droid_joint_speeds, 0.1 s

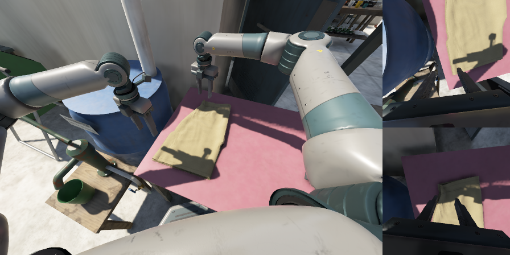R joints 96 30 -101 81 -88 88 -81, 704 -220 114, 0 -10 -99, -75 -65 7, 55. L joints 86 33 -81 121 93 -94 48, 486 99 141, -4 -6 -100, -65 -76 8, 70. Torso joints 658. Base. Head -12 52. Camera 130 -16 576, 60 -13 -79, -21 -98 0

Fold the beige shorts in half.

[-0.05, 0.09, 0.01, 0.02, 0.01, -0.05, 0.62, 0.57, 0.05, -0.04, -0.03, -0.14, -0.01, -0.02, -0.81, 0.45, 0.000, 0.000, 0.000, 0.00, 0.00, 0.00]
